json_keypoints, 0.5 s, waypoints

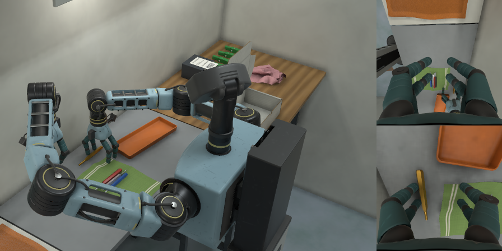R 561 -126 22, -5 0 -100, -100 0 5, 76, tips 19 -46 131, 19 46 131, -19 46 131, -19 -46 131. L 492 187 230, 0 0 -100, 100 -3 0, 27, tips 19 22 131, 19 -22 131, -19 -22 131, -19 22 131. Base. Camera -365 991 1162, 38 -73 -57, -86 -50 7
{"right": {"points": [566.7, -126.4, 141.9, 609.0, -126.3, 19.8, 513.4, -126.5, 24.2], "thumb": [18.6, -46.4, 131.1], "index": [18.6, 45.5, 131.1], "middle": [-18.6, 45.6, 131.1], "ring": [-18.6, -46.2, 131.3]}, "left": {"points": [492.4, 187.2, 350.1, 515.6, 186.1, 230.0, 468.3, 187.4, 230.2], "thumb": [18.6, 22.0, 131.3], "index": [18.6, -21.5, 131.2], "middle": [-18.6, -21.5, 131.2], "ring": [-18.6, 21.7, 130.9]}, "base": [0.0, 0.0, 0.000]}

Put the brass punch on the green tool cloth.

{"right": {"points": [595.0, -125.8, 153.0, 642.2, -125.8, 32.8, 546.5, -126.2, 33.2], "thumb": [18.6, -46.3, 131.1], "index": [18.6, 45.9, 131.1], "middle": [-18.6, 45.9, 131.0], "ring": [-18.6, -46.0, 131.3]}, "left": {"points": [492.2, 187.1, 349.8, 515.8, 186.6, 229.8, 468.5, 188.2, 229.9], "thumb": [18.5, 22.1, 131.2], "index": [18.6, -21.9, 131.3], "middle": [-18.6, -21.9, 131.3], "ring": [-18.6, 22.4, 131.3]}, "base": [-0.2, -0.2, 0.000]}
